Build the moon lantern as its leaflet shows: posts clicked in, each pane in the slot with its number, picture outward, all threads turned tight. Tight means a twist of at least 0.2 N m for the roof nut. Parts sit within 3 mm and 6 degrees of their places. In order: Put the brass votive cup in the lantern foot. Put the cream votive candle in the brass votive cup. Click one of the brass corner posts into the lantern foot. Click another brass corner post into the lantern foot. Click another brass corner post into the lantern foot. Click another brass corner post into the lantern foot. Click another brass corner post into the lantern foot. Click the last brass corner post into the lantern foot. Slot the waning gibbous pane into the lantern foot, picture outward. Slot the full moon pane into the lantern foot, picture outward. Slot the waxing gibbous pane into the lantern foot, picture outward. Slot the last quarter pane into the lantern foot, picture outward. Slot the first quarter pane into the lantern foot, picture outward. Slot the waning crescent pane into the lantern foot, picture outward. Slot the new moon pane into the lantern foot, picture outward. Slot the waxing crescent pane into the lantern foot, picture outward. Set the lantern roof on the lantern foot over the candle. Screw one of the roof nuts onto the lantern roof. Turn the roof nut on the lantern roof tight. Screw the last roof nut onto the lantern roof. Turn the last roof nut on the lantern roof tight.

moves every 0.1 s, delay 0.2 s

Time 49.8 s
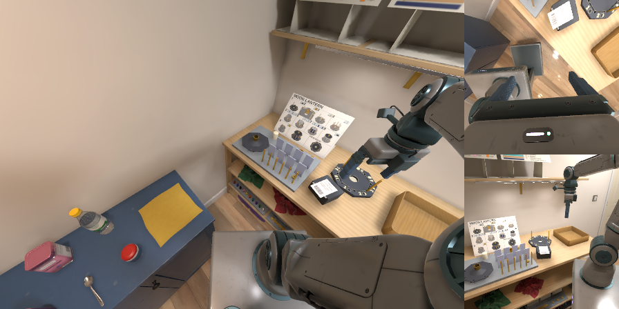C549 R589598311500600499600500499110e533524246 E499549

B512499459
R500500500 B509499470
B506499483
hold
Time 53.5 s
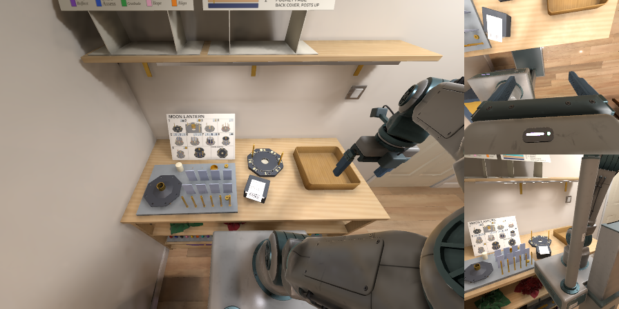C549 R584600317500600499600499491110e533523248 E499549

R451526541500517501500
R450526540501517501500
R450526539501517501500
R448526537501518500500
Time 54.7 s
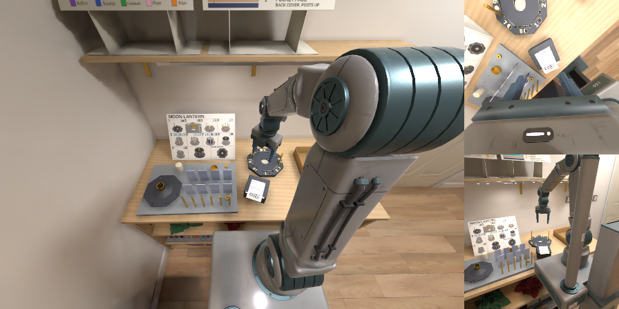C549 R523633363500600499568499426072e528525292 E499549

R444527532501518500500
R444527531501518500500
R444527530501517501500
R445531528501516501500
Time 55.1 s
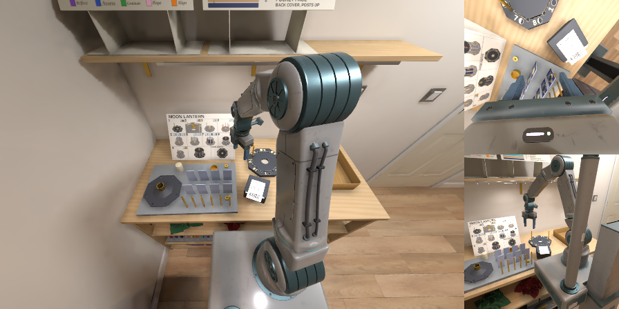C549 R501644376500600499547499412072e517533310 E499549

R449536527501516500500
R455541524501514500500
R462545520501511500500
R474545515501508500500
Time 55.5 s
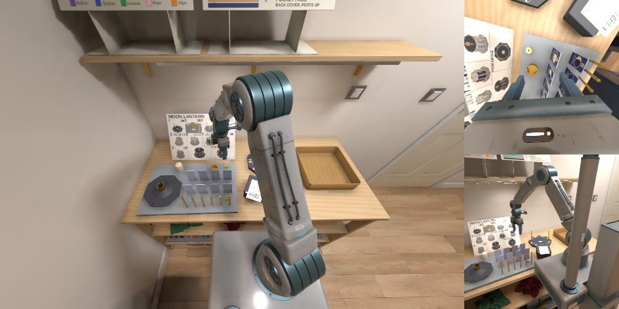C549 R480657387500600499525499403072e503547324 E499549

R484541510501505500500
R492533505
R497525502501501501500
R500513501
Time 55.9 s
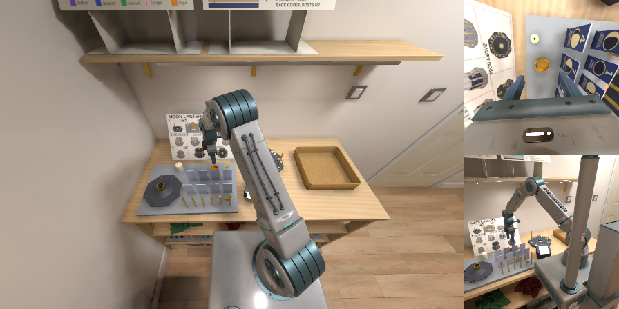C549 R470676393501600500515500401072e495559332 E499549

hold
R500500500
hold
hold
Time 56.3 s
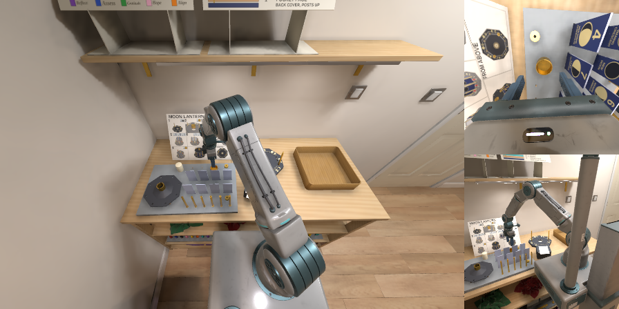C549 R469680393500600500515500401072e494561333 E499549

hold
R502512497499500500500
R503526494498500500500
R502536495
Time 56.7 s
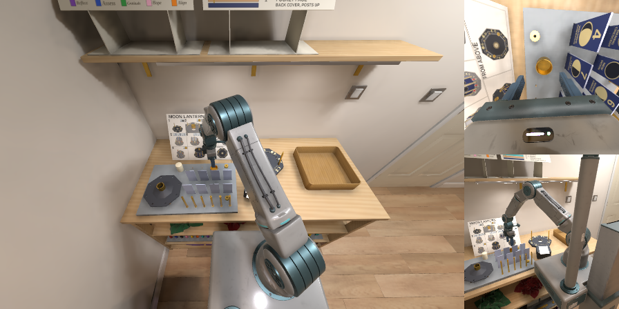C549 R469680393500600500515500401072e494561334 E499549

R501535498
R500529500
R500522500
R500512500
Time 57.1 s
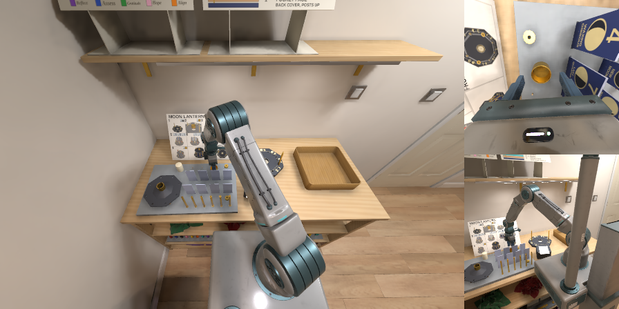C549 R470694391500600498515498401072e492570338 E499549

hold
hold
R500499500500500500460
R500499500500500500460
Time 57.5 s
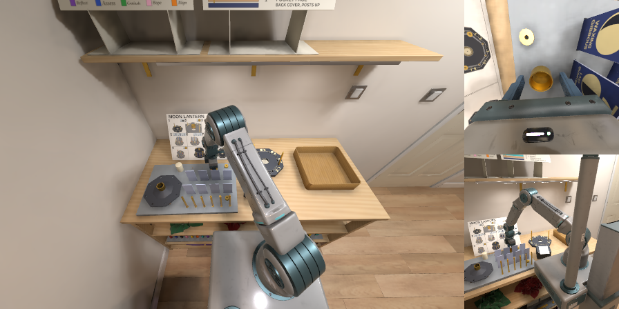C549 R470698391500600498514498401072e491572339 E499549

R500500501500500500460
R501500500500500500460
R500500500500500500490
R500500500500500500490
R500500500500500500490
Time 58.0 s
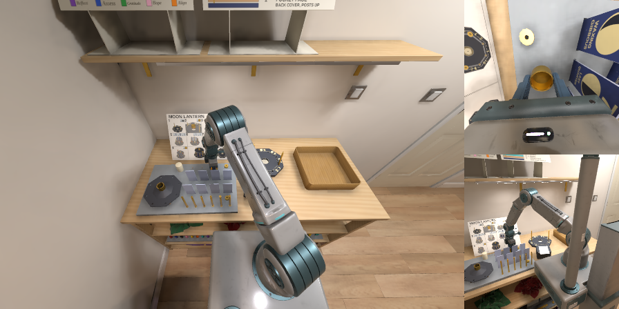C549 R470698391500600498514498401045e491572339 E499549

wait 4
R500486500
R502471500
R512456500500499500500
R525452500
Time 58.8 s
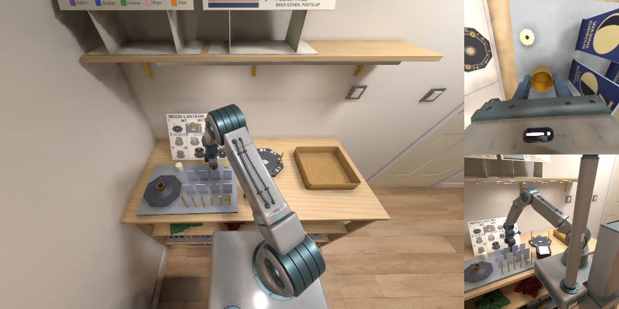C549 R470693391500600498514498401045e492568337 E499549

R540456502500499500500
R551466502500498500500
R559476503500497500500
R562482505
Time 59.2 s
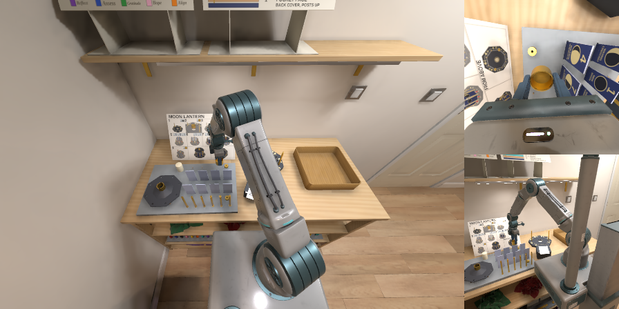C549 R485676391500600499517499401045e503555332 E499549

R563486507500498500500
R563487509500497499500
R563488512500497499500
R562491514500497499500
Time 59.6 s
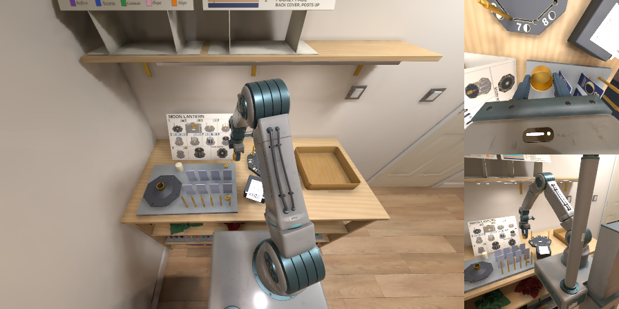C549 R510669393500600499521499402045e517549331 E499549

R561496517500497500500
R560503520500497500500
R555515523
R548526524500498499500
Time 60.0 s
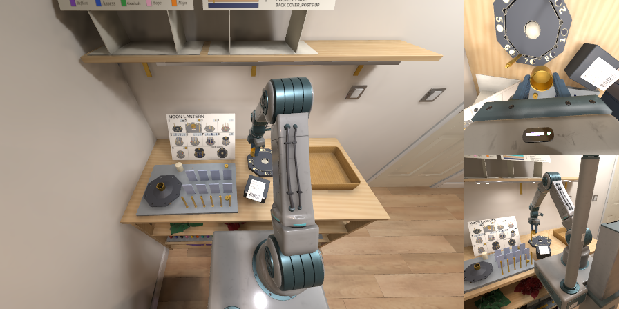C549 R535668400500600499525499403045e530551334 E499549

R534537520
R520542513
R508540507501499500500e510527518
R503533503e507521513
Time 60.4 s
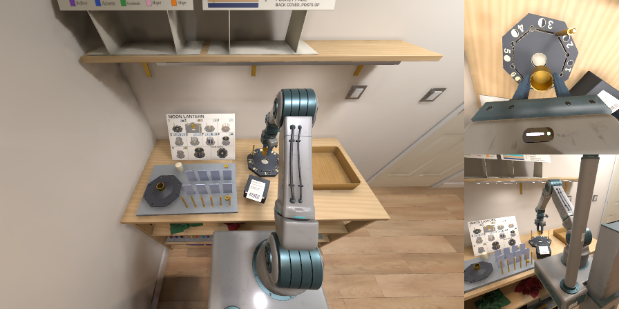C549 R550681407500600499526499404045e538563344 E499549

R501524501e503515509
R500516499e501510506
R499508499
hold
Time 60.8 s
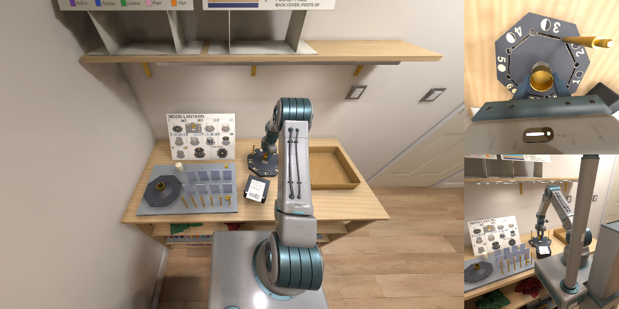C549 R551692408500600499527499404045e540570348 E499549

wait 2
R500499500
hold
R500501501
R499504501
R499506501
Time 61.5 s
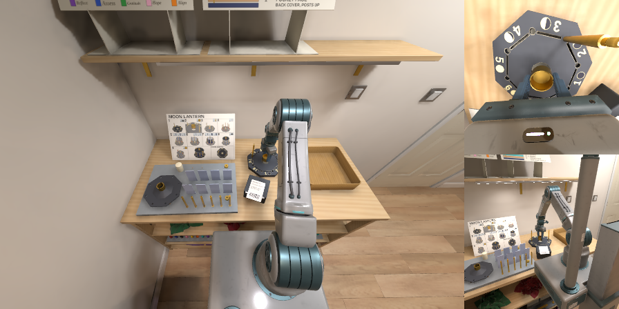C549 R551693408500600500527500404045e540570348 E499549

R500505500
R500504500
R500504500
R500505500
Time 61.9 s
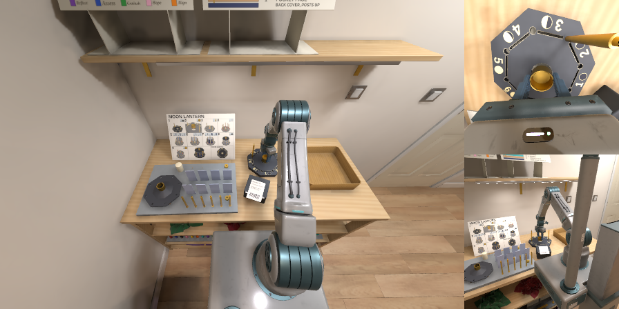C549 R551696408500600500527500404045e540572349 E499549

R500505500
R500505500
R500505500
R500505500
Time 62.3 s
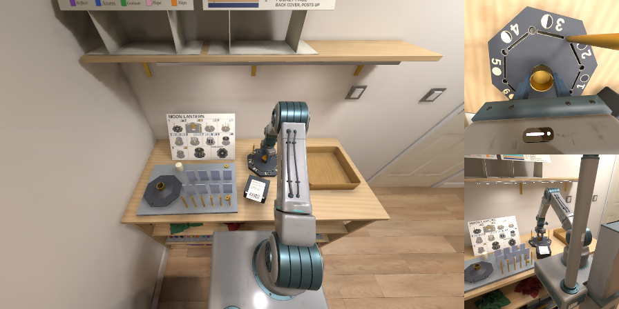C549 R551698408500600499527499404045e540574350 E499549

R500504500
R500504500
R500505500
hold
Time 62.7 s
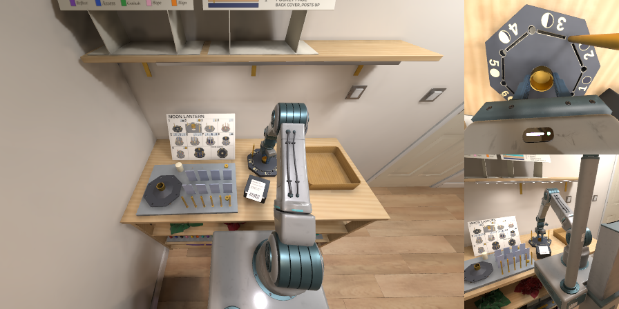C549 R551700408500600500527500404045e540575351 E499549

hold
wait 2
R500501499500500500515
hold
hold
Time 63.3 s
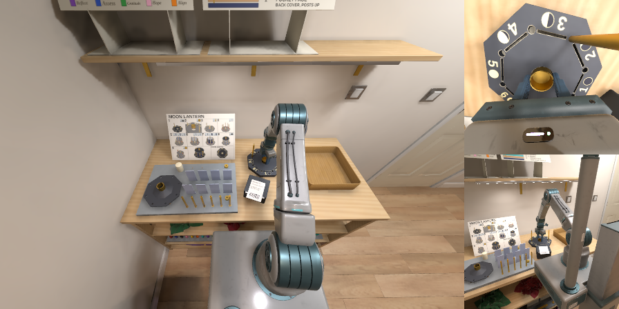C549 R551701408500600500527500404060e540576351 E499549

hold
R500493500
R500480500
R498463499
R495448496
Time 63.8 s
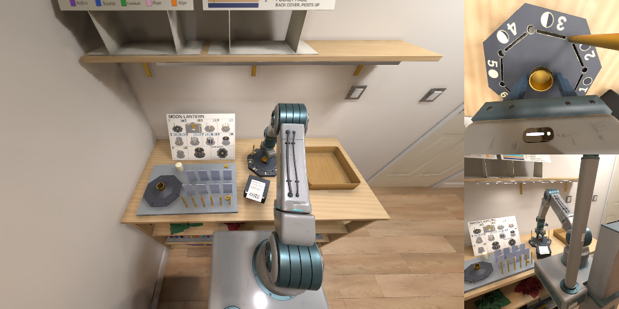C549 R551699408500600499527499404060e540573350 E499549

R485445488
R471451479500499500500
R457464473
R448475471499498500500
